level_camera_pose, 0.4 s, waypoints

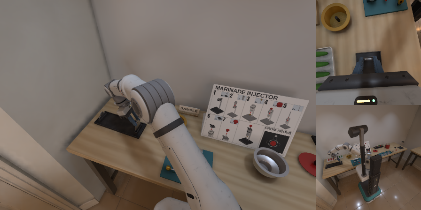R -121 606 519, 40 90 -15, -37 0 -93, 28. Base. Head 16 43. Camera 693, 0 68 73, 100 0 0
R470652380540590485463500407028 B500500500 E500500

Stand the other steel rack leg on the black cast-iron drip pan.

R470653380540590484463500407000
